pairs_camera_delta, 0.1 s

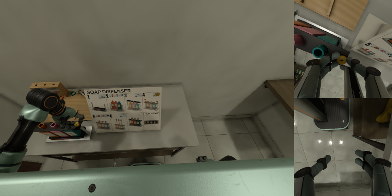R 299 391 614, 0 56 83, -5 -83 56, 59, tips 0 -39 145, 12 38 146, -12 38 146. L -375 137 609, 0 57 82, 91 -35 24, 15, tips 0 16 145, 12 -16 146, -12 -18 146. Base. Camera 1545, 0 -56 -83

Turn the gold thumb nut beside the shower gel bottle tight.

R: position x=+0 y=+0 z=+0 grip=+1 thumb thumb_x=+0 thumb_y=+0 thumb_z=+0 index index_x=+0 index_y=+1 index_z=+0 middle middle_x=+0 middle_y=+1 middle_z=+0 | L: position x=+1 y=+1 z=-1 rotation rx=+0.0 ry=+15.2 rz=+22.3 grip=-15 thumb thumb_x=+0 thumb_y=-19 thumb_z=-9 index index_x=+0 index_y=+15 index_z=-6 middle middle_x=+0 middle_y=+15 middle_z=-6 | base forward=+0 left=+0 turn_left=+0.0
